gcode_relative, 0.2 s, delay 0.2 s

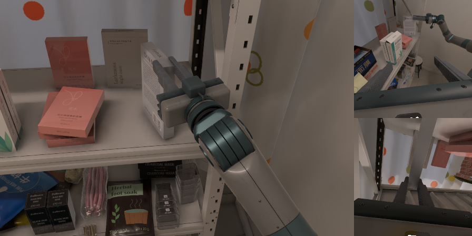R 711 -376 191, 96 27 -1, -27 96 -6, 25. L 515 221 235, 26 -84 -47, -90 -39 20, 128. Camera 99 -300 564, 75 -13 -64, -14 -99 4

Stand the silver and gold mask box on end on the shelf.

T1 G91 G1 X0.4 Y0.2 Z-0.2 A0.0 B0.0 C0.0 S23.4
